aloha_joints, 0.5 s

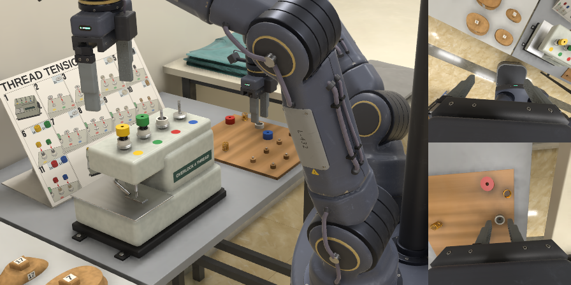R joints 21 40 -43 78 17 54 -41, 388 -585 43, 0 -1 -100, -33 -94 0, 35. L joints -16 14 4 62 -21 110 14, 424 221 430, 0 0 -100, 0 -100 0, 110. Torso joints 401. Base. Camera -12 1118 808, 27 -86 -43, -96 -28 -3
[-0.280, 0.241, 0.073, 1.086, -0.368, 1.918, 0.244, 1.00, 0.361, 0.695, -0.753, 1.370, 0.302, 0.942, -0.721, 0.32, 0.401, 0.000, 0.000, 0.000]

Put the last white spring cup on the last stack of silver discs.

[-0.280, 0.241, 0.073, 1.086, -0.368, 1.918, 0.244, 1.00, 0.384, 0.726, -0.733, 1.378, 0.317, 0.902, -0.731, 0.15, 0.401, 0.000, 0.000, 0.000]
